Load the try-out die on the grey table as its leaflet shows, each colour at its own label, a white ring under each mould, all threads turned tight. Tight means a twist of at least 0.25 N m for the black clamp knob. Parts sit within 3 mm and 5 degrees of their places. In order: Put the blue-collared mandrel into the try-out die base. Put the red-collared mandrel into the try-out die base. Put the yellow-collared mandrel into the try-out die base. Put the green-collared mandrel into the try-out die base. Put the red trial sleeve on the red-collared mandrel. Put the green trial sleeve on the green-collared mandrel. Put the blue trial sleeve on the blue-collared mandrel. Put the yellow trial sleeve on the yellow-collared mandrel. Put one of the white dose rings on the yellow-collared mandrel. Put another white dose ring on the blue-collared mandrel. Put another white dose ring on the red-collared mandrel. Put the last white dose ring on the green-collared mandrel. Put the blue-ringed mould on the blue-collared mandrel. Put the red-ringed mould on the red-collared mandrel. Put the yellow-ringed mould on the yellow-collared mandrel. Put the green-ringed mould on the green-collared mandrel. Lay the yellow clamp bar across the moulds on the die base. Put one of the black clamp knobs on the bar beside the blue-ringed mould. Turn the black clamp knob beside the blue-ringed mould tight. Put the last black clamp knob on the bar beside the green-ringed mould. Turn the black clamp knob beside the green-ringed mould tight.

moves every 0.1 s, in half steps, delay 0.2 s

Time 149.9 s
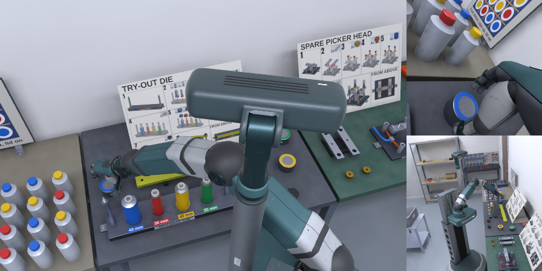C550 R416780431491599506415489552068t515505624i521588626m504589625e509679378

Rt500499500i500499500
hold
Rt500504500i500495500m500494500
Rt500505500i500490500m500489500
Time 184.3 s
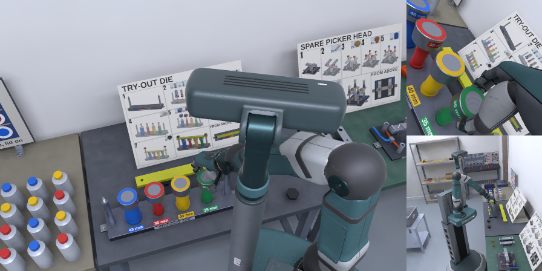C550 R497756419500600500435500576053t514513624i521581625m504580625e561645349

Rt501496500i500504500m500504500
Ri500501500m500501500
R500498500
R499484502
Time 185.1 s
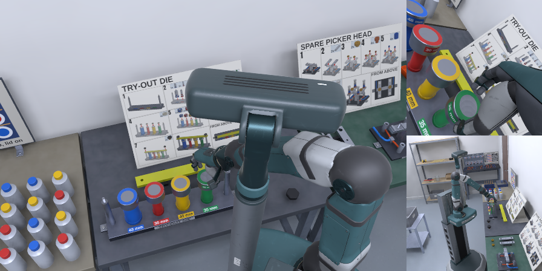C550 R497750420500600500435500576065t515507624i521586625m504586625e563644347

R485496554489524507500t500505500i500495500m500495500
R487520556487530510500t500505500m500499500
R487532556487532513500t499500500i500499500
R491538554489532514500t500506500i500495500m500497500
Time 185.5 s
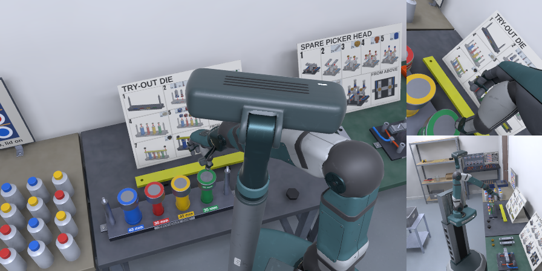C550 R493744431496600494446503584054t515512624i521581625m504581626e561645350

R492546552492530514500t500499500i500499500m500499500
R492562552494524511500t500499500i500501500
R493578551497516508500
R495588539500508503500
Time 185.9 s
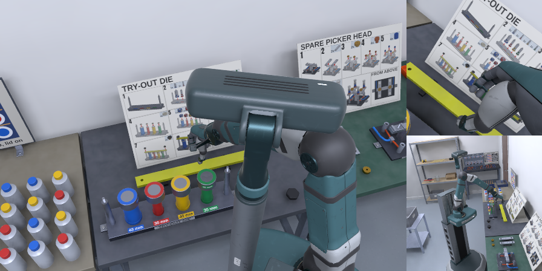C550 R490754442484598488467507594049t515515624i521579625m504580626e553648363

R497588526
R502570514
R503548505
R503524500
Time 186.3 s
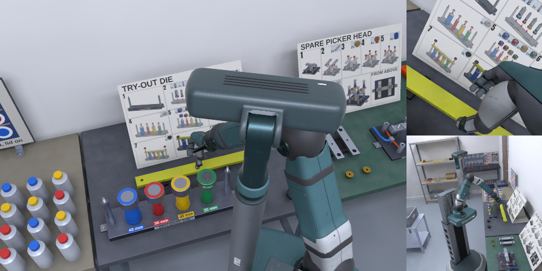C550 R488772449482597487472507596052t515514624i521580625m504580626e544655377

hold
hold
hold
R499514502
R498530503m500499500
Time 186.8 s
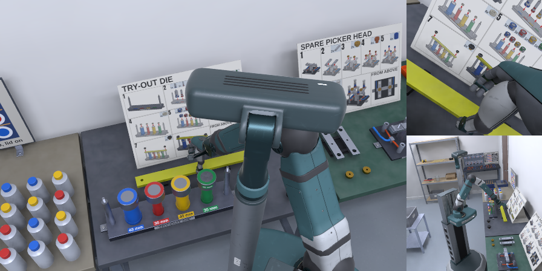C550 R488777450482598488472507596052t515514624i521580625m504580626e542658381

R499536502t501507500i500496500m500497500
R500532500t500502500i500497500
R501520498t501509499i500494499m500497499
Rt500499500i499500500m500500499
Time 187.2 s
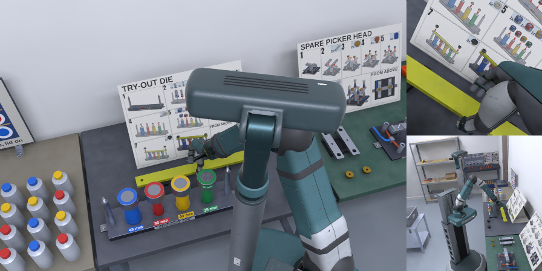C550 R488782450482598488472507596050t515515624i521580625m504579626e540661384

Ri500501500m500501500
Rt499502500i500496500m500496500
Rt500504500i500495500
hold
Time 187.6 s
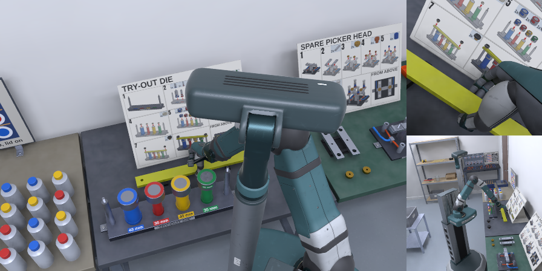C550 R488785450482598488472507596043t516519624i521576625m504577625e539662385

Rt500504500i500496500m500496500
Rt500499500i500496500m500496500
Rt500499500i501500500m500501500
Rt501514497i500492498m500497499
Rt502528492i499483495m500492497
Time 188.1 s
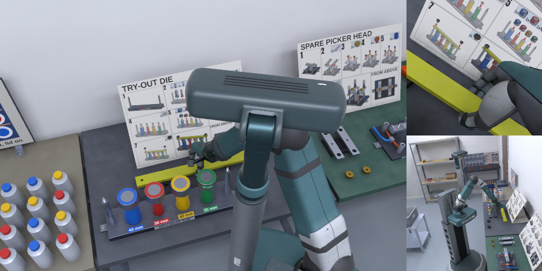C550 R488785450482598488472507596037t515520624i521572625m504572625e539662385

R500498500t504537486i499476492m500488496
R500484500i499476492
R500466500t504536486i499475491m501487496
R500442500i499475492
R500416500
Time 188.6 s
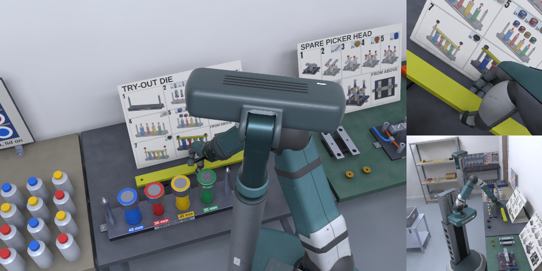C550 R488783450482598488472507596032t515524624i521571625m504572625e539661385

R500402500
R501398498
R501398498
R501398498
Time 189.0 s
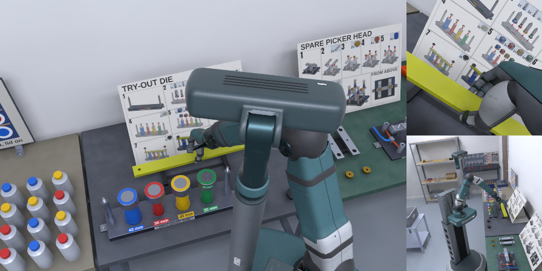C550 R488765450482598488472507596032t515524624i522570625m505571625e545655376

R500404497
R500414497
R501436498
R501456498
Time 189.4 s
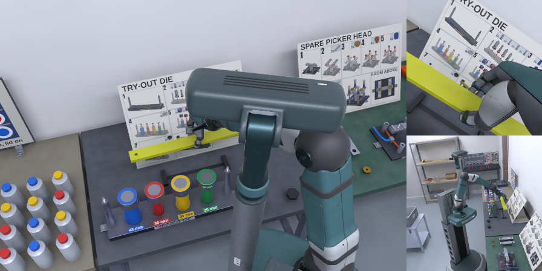C550 R488744450482598488472506596032t515524624i522570625m505571625e552649366

R500478500
hold
hold
hold
